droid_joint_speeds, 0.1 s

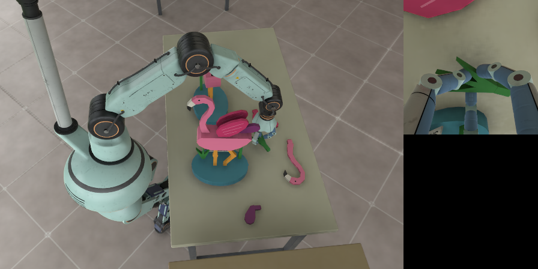R joints 42 42 86 11 44 69, 393 -380 45, -1 1 -100, -47 -88 -1, 22, tips 0 -7 145, 16 8 145, -27 16 147. Torso joints 187. Base. Camera -327 -672 1201, 41 36 -84, 64 -77 -1

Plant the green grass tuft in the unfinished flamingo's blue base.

[-0.03, -0.11, 0.09, -0.14, -0.07, -0.04, 0.95, 0.000, 0.020, -0.009, -0.022, -0.013, -0.015, 0.024, -0.019, -0.015, 0.000, 0.000, 0.000, 0.00]
